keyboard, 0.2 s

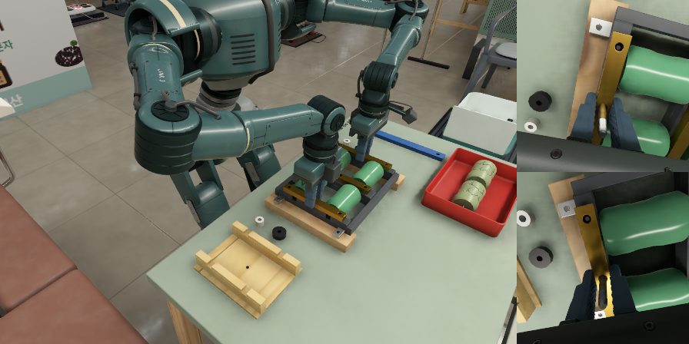R 119 535 575, 0 100 0, 65 0 76, 18. L 266 536 743, 0 100 0, -65 0 -76, 18. Base. Camera 600, 0 62 78, 100 1 0

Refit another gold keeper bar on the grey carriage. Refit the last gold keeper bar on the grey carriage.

R> z16 L> z22
